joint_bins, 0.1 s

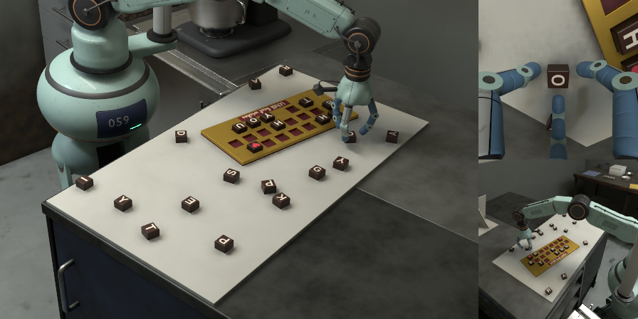R joints -36 60 48 -2 69 -87, 551 401 962, -1 0 -100, -55 83 0, 49, tips 0 -32 147, 28 17 147, -28 17 147. Torso joints 322. Base. Camera 1744 -713 1962, -69 46 -56, 54 84 3

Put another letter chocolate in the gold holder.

128 128 129 128 127 128 57 128 128 128 128 128 128 128 128 128 128 128 128 128
